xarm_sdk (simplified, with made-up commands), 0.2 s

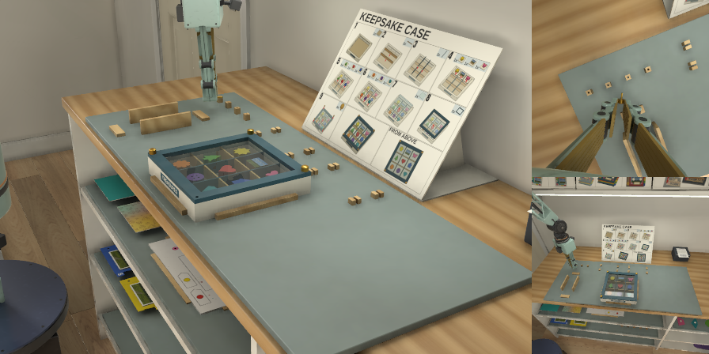R 281 -610 68, 2 -3 -100, -93 -36 -1, 13. Base. Camera -1074 -1293 546, 84 33 -43, 37 -93 0
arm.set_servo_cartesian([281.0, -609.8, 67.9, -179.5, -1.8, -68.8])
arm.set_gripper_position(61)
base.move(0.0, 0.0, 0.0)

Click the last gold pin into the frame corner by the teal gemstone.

arm.set_servo_cartesian([238.8, -610.3, 78.3, -179.3, -2.0, -87.4])
arm.set_gripper_position(0)
